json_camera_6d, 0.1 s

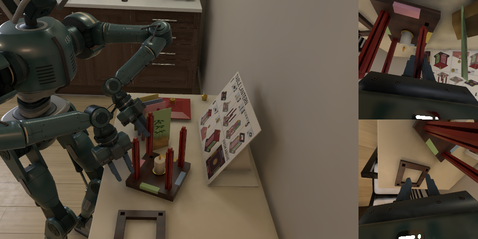R -171 167 1033, 31 85 44, 78 -49 39, 36. L -113 45 1216, 61 76 20, 38 -51 77, 19. Base. Camera 895, 5 -82 -57
{"right": {"position": [-0.171, 0.167, 1.033], "rotation": [-0.539, -0.221, 0.813, 0.783, -0.487, 0.387], "gripper": 0.036}, "left": {"position": [-0.113, 0.045, 1.216], "rotation": [-0.693, 0.396, 0.603, 0.379, -0.511, 0.772], "gripper": 0.019}, "base": [0.000, 0.000, 0.000]}

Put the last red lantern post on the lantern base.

{"right": {"position": [-0.171, 0.167, 1.033], "rotation": [-0.539, -0.221, 0.813, 0.783, -0.487, 0.387], "gripper": 0.036}, "left": {"position": [-0.112, 0.046, 1.218], "rotation": [-0.693, 0.396, 0.603, 0.380, -0.510, 0.772], "gripper": 0.000}, "base": [0.000, 0.000, 0.000]}
